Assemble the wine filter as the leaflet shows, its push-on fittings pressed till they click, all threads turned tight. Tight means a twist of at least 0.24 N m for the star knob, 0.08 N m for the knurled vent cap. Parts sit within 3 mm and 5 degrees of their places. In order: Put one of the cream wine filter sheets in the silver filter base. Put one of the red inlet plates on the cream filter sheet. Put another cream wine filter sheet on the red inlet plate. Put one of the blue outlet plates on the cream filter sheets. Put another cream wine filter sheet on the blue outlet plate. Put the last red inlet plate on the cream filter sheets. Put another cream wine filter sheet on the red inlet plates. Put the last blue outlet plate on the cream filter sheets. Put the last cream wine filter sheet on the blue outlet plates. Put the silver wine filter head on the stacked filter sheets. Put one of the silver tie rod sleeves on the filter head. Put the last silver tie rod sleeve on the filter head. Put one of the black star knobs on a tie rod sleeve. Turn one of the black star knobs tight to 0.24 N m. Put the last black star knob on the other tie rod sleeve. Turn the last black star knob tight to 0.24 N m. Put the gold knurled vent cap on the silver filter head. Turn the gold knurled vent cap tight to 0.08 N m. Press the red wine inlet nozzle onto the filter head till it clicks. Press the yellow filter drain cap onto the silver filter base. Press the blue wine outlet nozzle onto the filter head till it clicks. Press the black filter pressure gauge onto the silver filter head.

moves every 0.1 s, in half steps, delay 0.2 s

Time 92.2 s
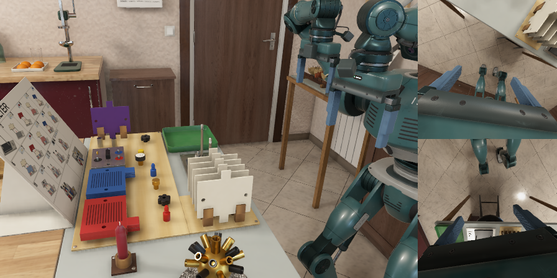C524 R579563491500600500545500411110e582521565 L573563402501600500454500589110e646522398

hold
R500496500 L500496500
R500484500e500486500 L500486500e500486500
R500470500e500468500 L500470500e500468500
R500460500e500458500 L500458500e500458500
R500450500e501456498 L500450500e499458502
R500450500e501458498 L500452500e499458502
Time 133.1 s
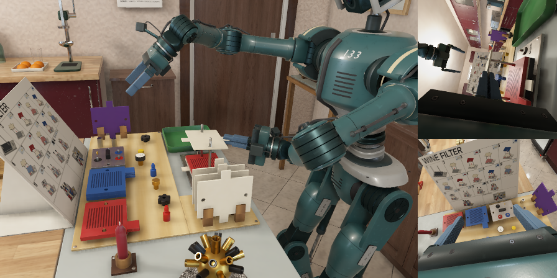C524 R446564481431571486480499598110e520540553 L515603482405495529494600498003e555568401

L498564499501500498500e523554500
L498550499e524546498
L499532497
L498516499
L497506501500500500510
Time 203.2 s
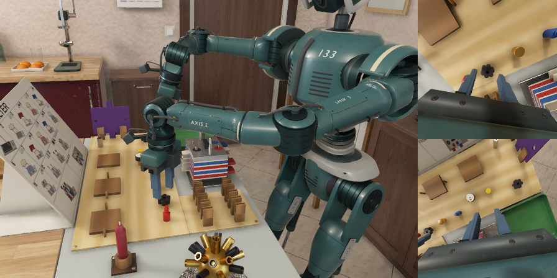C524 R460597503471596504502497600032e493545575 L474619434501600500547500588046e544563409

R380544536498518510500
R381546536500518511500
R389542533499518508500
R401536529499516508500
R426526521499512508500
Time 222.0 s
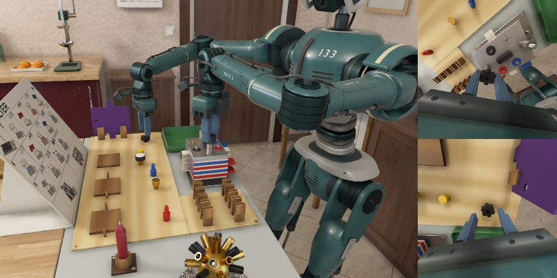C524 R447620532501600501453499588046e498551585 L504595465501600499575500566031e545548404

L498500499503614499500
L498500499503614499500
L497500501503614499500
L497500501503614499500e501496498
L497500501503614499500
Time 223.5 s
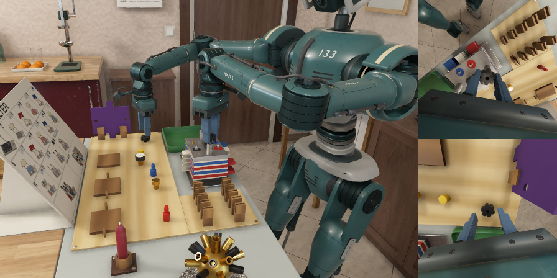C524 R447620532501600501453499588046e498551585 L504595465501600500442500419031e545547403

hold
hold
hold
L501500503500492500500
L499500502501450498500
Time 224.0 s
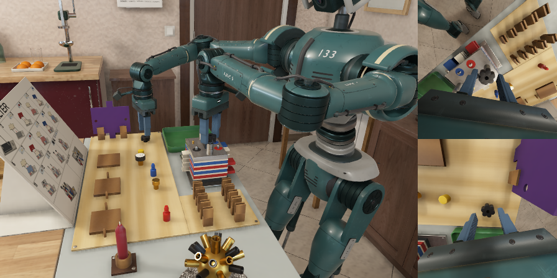C524 R447620532501600501453499588046e498551585 L503595465500600501441501419043e545547403

L500500500501408498500
L500500500498390499500
L500502500498386499500e501492498
L500502500500386500500
L500500500500386500500
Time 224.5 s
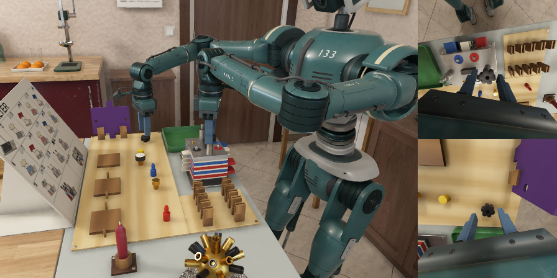C524 R447620532501600501453499588046e498551585 L504595465501600500506500400043e545547403

L500500500501386498500
L500500500501386498500
L500500500498386499500
L500500500498386499500e501492498
L500500500500386500500
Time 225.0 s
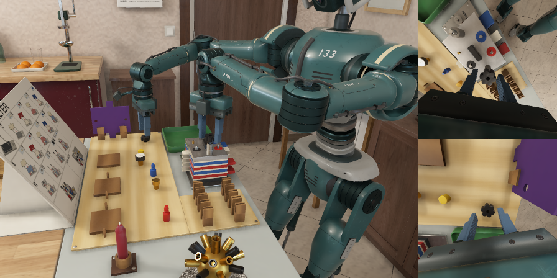C524 R447620532501600501453499588046e498551585 L503596465501600501587500450043e545548403

L500500500500386500500
L500500500501386498500
L500500500501386498500
L500500500501386498500
L500500500498386499500e500498500
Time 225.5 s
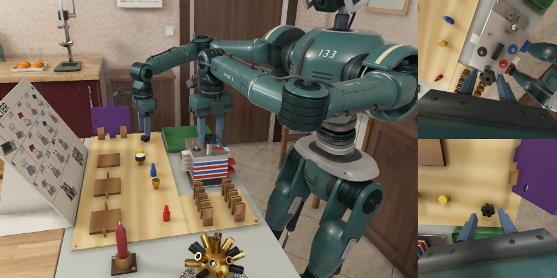C524 R447620532501600501453499588046e498551585 L504596465500600501584499554043e545548403

L500500500498386499500
L500500500500386500500
L500500500500386500500e501496498
L500500500501386498500
L500500500501386498500
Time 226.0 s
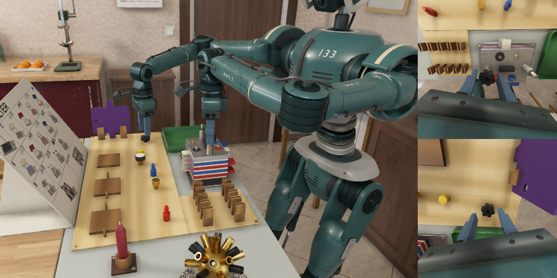C524 R447620532501600501453499588046e498551585 L503596465500600500491500600043e545548403

L500500500500386500500
L500500500500386500500
L500500500500394500460e500498500
L500500500500434500460
L500500500500478500462
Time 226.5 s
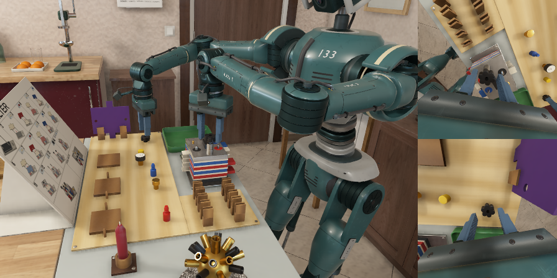C524 R447620532501600501453499588046e498552585 L503595465501600501408500538043e545549403

hold
L497500501500508500500
L497500501500548500500
L497500501500592500500
L497500501500612500500e500498500
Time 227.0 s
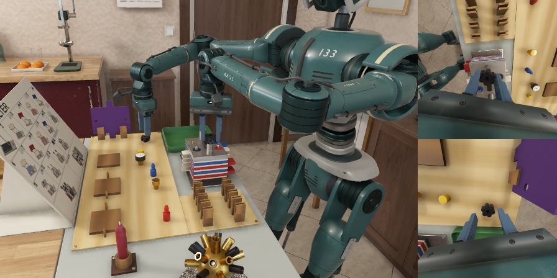C524 R447620532501600501453499588046e498551585 L504595465501600501401501517031e545548403

L497500501500616500500
L497500501502616501500
L497500501502618501500e501494498
L497500501502616501500
L497500501502616501500
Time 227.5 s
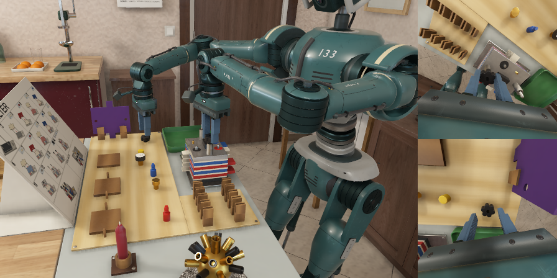C524 R447620532501600501453499588046e498551585 L504596465501600500455500589031e545548403

L498500499502616501500
L498500499502616501500
L498500499502616501500e501494498
L498500499502616501500
L498500499503616499500
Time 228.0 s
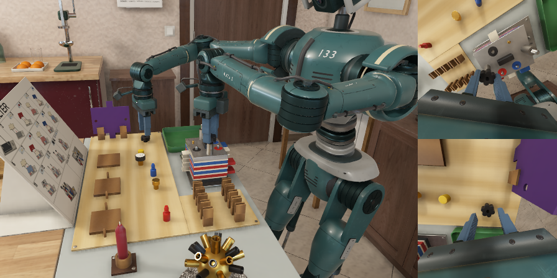C524 R447620532501600501453499588046e498552585 L504596465501600499559500581031e545548404

L498500499503616499500
L498500499503616499500
L498500499503616499500e501496498
L498500499503616499500
L498500499502616501500
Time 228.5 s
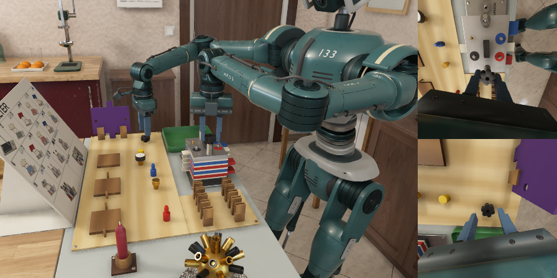C524 R447620532501600501453499588046e498551585 L504596465500600500599500486031e545548403

L498500499502616501500
L498500499502616501500
L498500499502616501500e501496498
L497500501502616501500
L497500501502616501500
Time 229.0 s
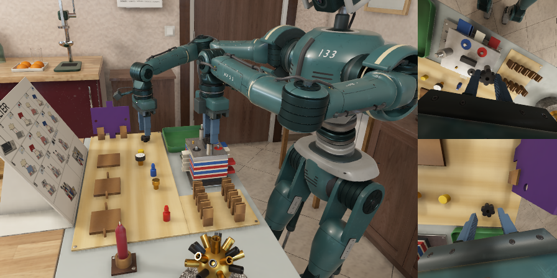C524 R447620532501600501453499588046e498551585 L504596465501600500533500406031e545548403

L497500501502608501500
L497500501503568499500
L497500501503526499500
hold
hold
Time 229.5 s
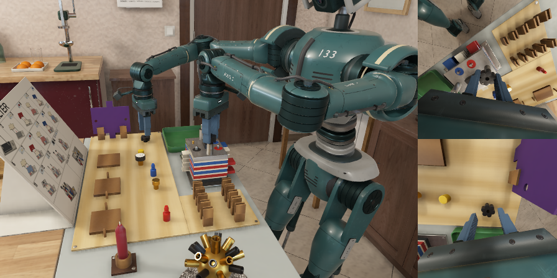C524 R447620532501600501453499588046e498552585 L504596465500600500444500417031e545548403

L497500501503500499512
hold
hold
hold
L500500500500492500500
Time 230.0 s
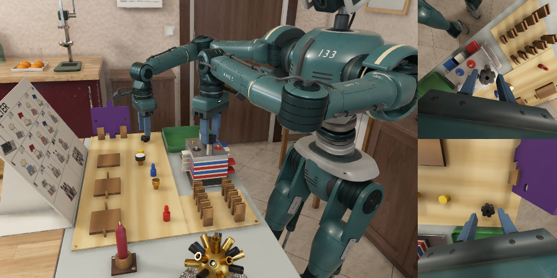C524 R447620532501600501453499588046e498552585 L503596465501600500442501419043e545548403

L500500500500452500500e501494498
L500500500500410500500
L500500500500390500500
L500500500500386500500
L500500500501386498500e501494498
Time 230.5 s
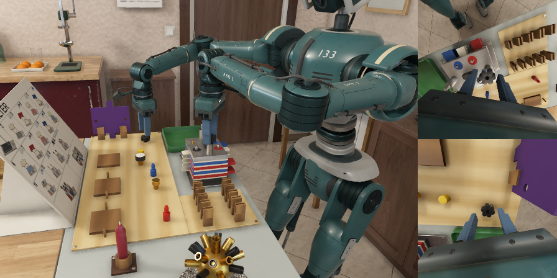C524 R447620532501600501453499588046e498552585 L504596465500600501474501403043e545548403

L500500500499386497500
L500500500498386499500
L500500500500386500500
L500500500500386500500
L500500500501386498500
